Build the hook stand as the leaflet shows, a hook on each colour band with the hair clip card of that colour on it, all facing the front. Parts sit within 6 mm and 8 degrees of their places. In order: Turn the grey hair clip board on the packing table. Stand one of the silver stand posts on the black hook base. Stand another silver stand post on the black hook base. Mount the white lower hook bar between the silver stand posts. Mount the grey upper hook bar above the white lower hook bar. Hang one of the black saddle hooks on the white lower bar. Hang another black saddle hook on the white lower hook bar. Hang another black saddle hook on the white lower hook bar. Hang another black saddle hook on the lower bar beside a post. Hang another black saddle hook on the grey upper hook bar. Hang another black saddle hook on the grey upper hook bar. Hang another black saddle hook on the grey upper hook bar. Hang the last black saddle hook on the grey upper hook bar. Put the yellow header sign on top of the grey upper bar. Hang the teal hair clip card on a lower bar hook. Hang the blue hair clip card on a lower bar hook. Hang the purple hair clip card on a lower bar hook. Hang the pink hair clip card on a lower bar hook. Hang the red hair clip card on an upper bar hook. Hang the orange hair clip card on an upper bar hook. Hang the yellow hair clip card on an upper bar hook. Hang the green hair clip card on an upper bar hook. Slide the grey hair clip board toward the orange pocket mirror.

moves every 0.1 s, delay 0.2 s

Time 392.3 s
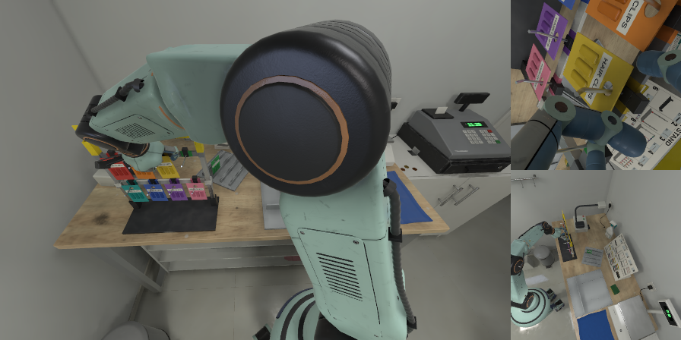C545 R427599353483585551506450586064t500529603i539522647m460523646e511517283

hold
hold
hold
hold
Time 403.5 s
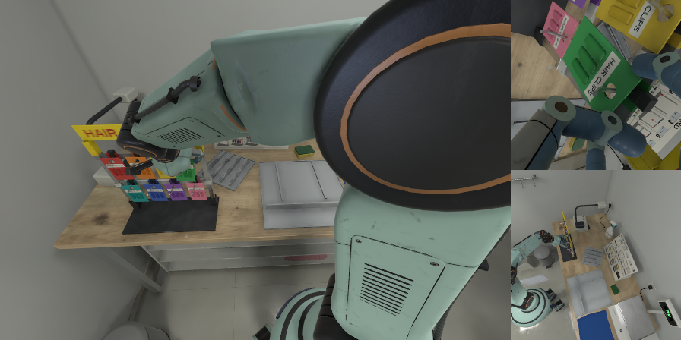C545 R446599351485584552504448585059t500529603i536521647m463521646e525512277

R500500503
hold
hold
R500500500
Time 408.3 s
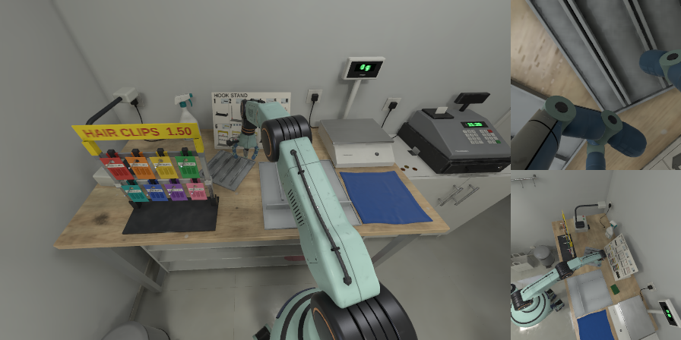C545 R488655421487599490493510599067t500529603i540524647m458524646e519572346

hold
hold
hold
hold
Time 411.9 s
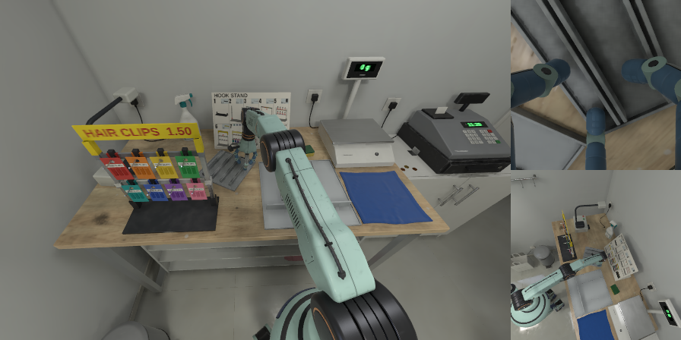C545 R487665423487599490493510599048t500468647i528516646m472516647e519580348

hold
Rt500509500i493496502
Ri492495501m509495500
Ri491495500m508496501
Ri489494497
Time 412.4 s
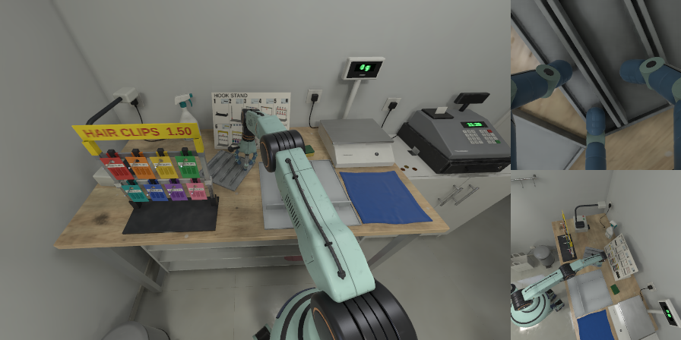C545 R487665423487599490493509599043t500472647i525514647m472516646e519580348

Ri489494497m504498501
Ri489494497
Ri490494497m503498500
Ri489493496
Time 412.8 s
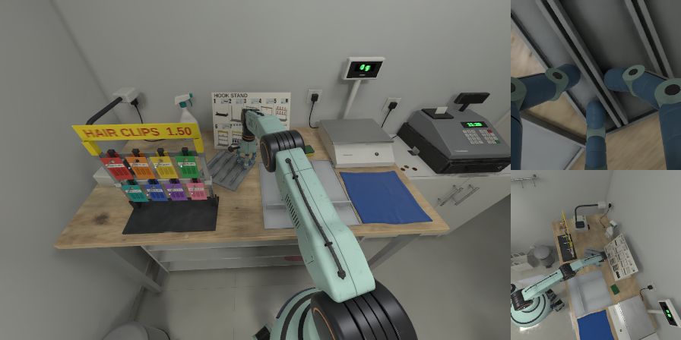C545 R487665423487599490493509599026t500477647i514508646m479512648e519580348

Ri490494495m503498500
Rm503499500
R501501499499500500500t500501500m504500500
Rt500502500
hold
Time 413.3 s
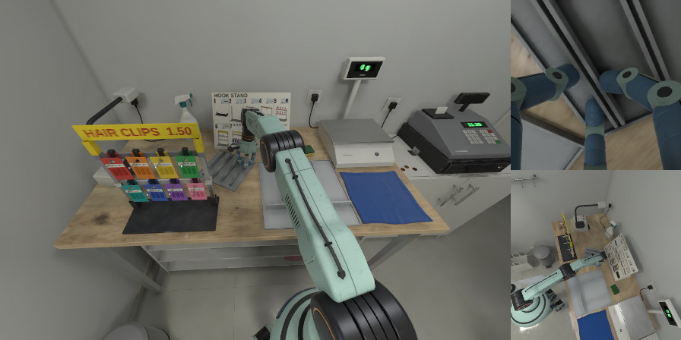C545 R487665423487599490493509599023t500477647i510506646m480510648e519580348

R501501499500501500500
R499501499500502500500
R497501498499504500500
R493501496499507501500
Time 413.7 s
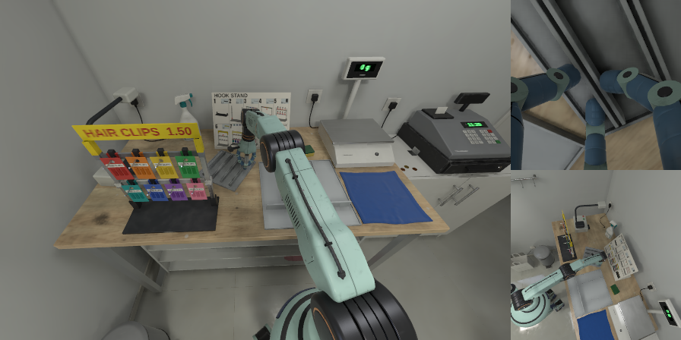C545 R487665423487599490494509599022t500477647i511506646m481511648e519580348

R489501493500510501500t500500499
R486501492500512500500
R486501493500512500500t500500498m502500500
R486501493500512500500t500502498
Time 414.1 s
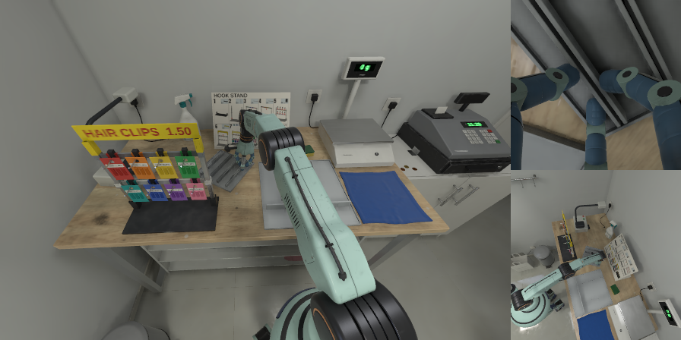C545 R483665420486599491508510599022t500476647i511505646m482511648e517576346

R486501491500513500500t500503498i491497495m501500500
R484500490499513501500t500505499
R483500490499512501500
R483501491500512500500t500501501
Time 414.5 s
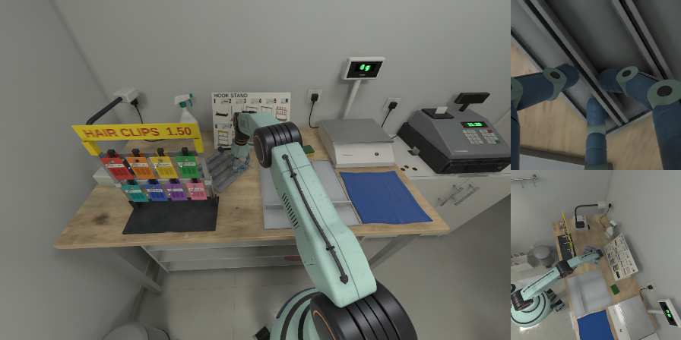C545 R478665417485599494525510596022t500476646i511505646m482511648e514572344

R482501490500512500500t500501502
R481501489500513500500
R482500489500512500500t500502501
R482500488500511500500
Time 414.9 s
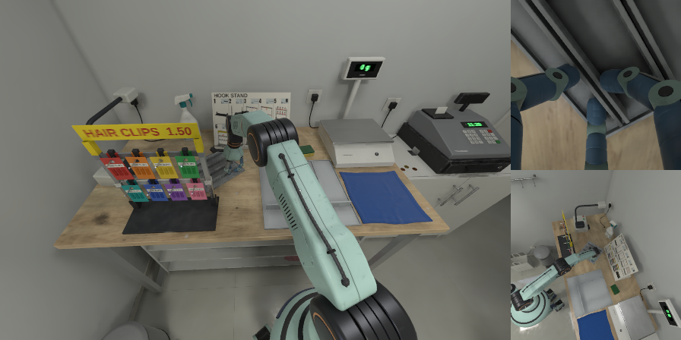C545 R470665413484599497542510590022t500477647i511506646m482511648e511568341

R482501489500511500500t500502498
R482501489500511501500
R483500489500510501500
R486500491500508500500t500500499
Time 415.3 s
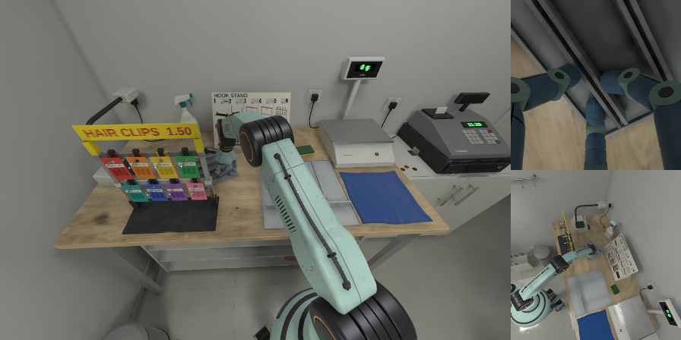C545 R462665408484599499557510582022t500477647i511507646m482510648e507565338

R489500493500507500500
R492501496500505500500t500500499
R495501497t500501499
R497501499499501501500t500502499
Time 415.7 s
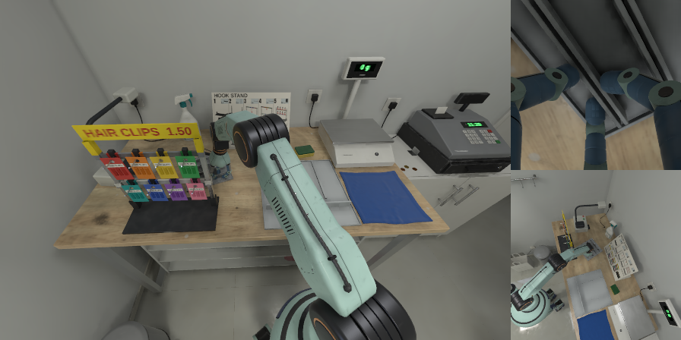C545 R457665404484599501566510575022t500476646i511507645m482510648e504563336

Rt500503500
R500501500
hold
Rt500489500i507504499m491505500
Rt500489498m492504499
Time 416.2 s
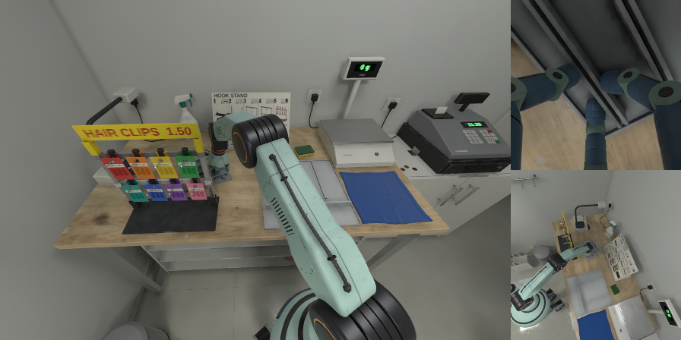C545 R456665404484599501567510574021t500477647i510507645m482510648e503563335

Rt500490497m493504499
Rt500494499i507504499m491505500
Rt500499501i509505500m488507501
Rt500501502i510505501m486508503
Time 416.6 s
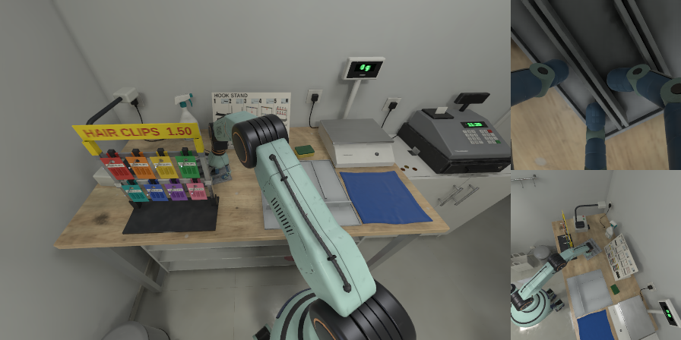C545 R456665404484599501567511574037t500466644i517510644m477513646e503563335

Rt500503501i508504501m490505503
Rm496502503
Rm501499502
Rm505497502
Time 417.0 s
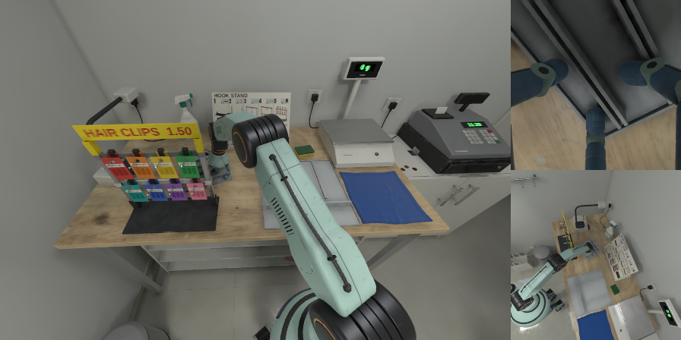C545 R456665404484599501567510574048t500467646i526516645m472516647e503563335

R500502500m507496501
R499502500500500500500m507496501
Rm505497501
Rt500495501i505502502m492505498
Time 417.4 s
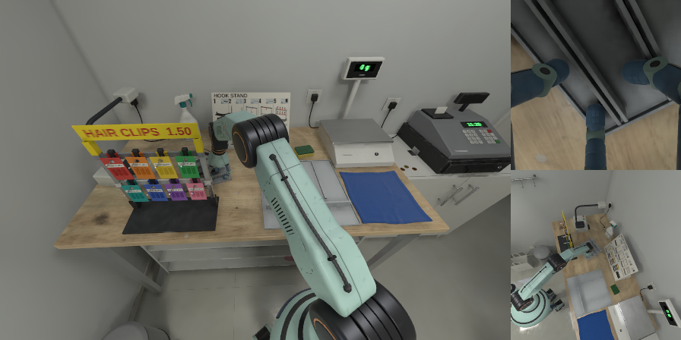C545 R456665404484599501567510573047t500467646i528516645m475514649e503563335

R499499501t500483500i515508502m477514496
R500494501t500472501i524514502m462522494
R502485500t500466500i533520500m456525494
R505479498t500467499i540523497m463520496
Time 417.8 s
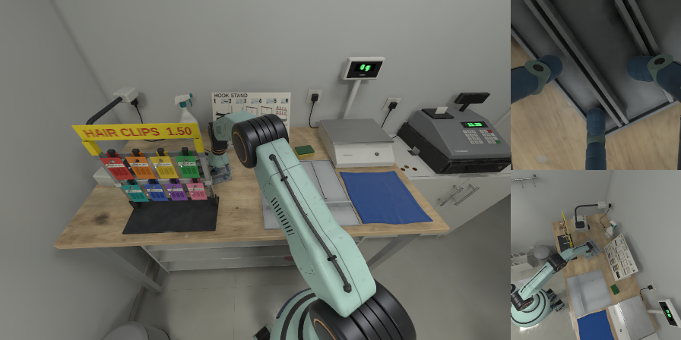C545 R456664404484599501567510573066t500457647i534519646m465520647e503563335

R515476495t500477499i531518496m481510500
R528476490t500490499i512506498m496502502
R538476486t500497500i499499501m503498503
R545476484m504498502
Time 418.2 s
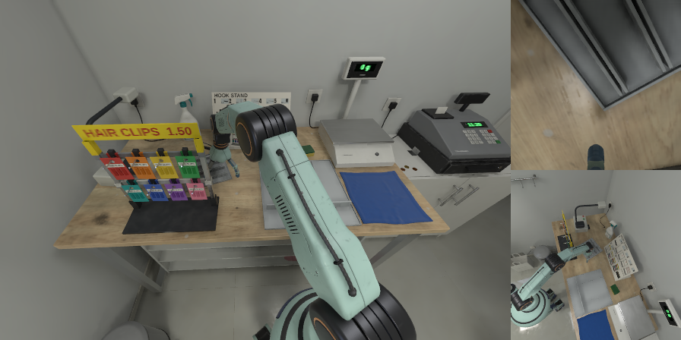C545 R461655402484599501567510574142t500418647i575544645m425543644e506556332

R547476482
R548477482
R547477483t500501500
R548477483
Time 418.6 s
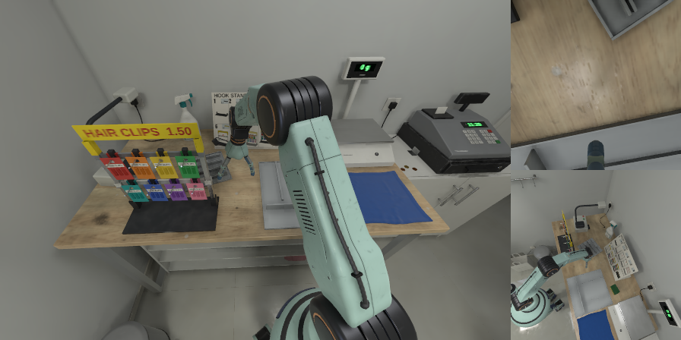C545 R483643394483599502567510574142t500417647i572541646m429541646e519536323

R548476483
R547477483
R548477483
R546478483
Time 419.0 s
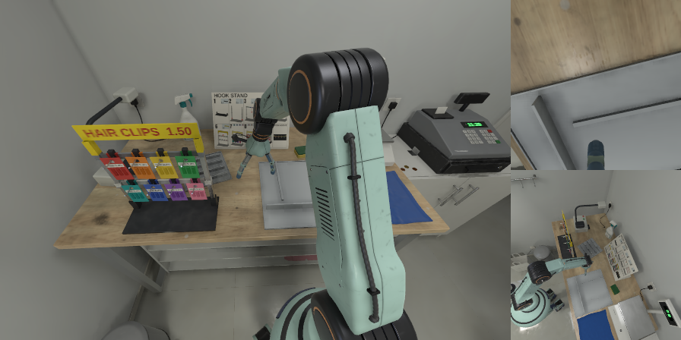C545 R501634388483599502567510574142t500418647i572541646m429541646e527528315

R543479484
R537482487
R526487491
R515492495
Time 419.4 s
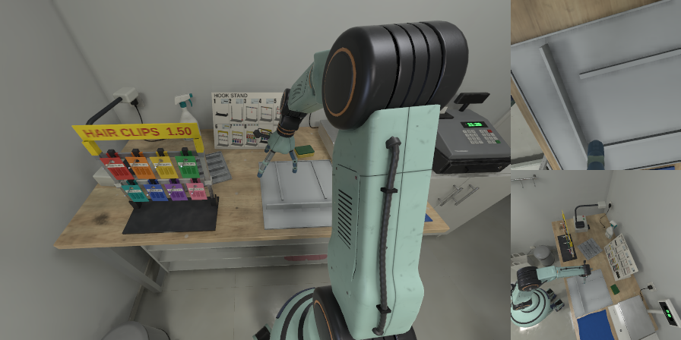C545 R520624381483598502567511573142t500418647i572541646m429541646e536520305

R507497498
hold
R500500500
hold
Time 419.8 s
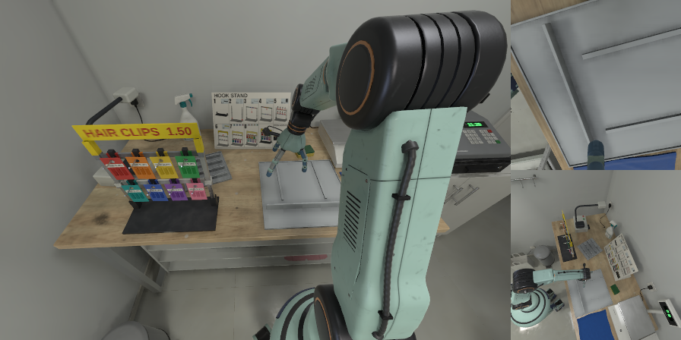C545 R526622379483599501567511573142t500418647i572541646m429541646e538518301

hold
hold
hold
hold
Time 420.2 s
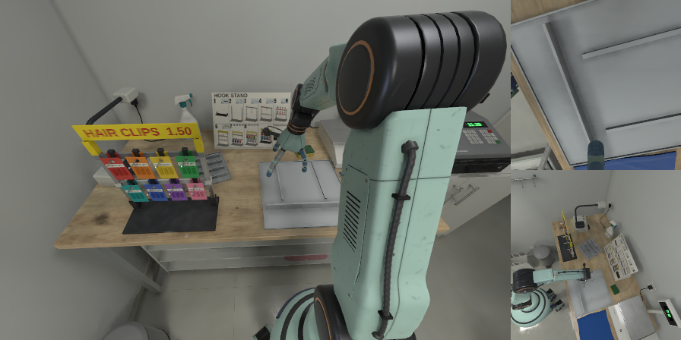C545 R526622379483599501567511573142t500418647i572541646m429541646e538518301

hold
hold
hold
hold
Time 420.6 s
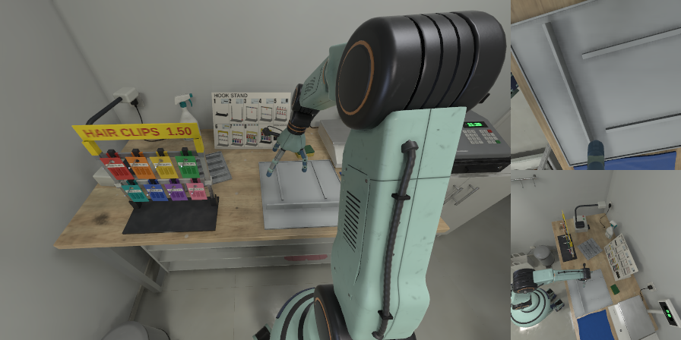C545 R526622379483599501567511573142t500418647i572541646m429541646e538518301

done
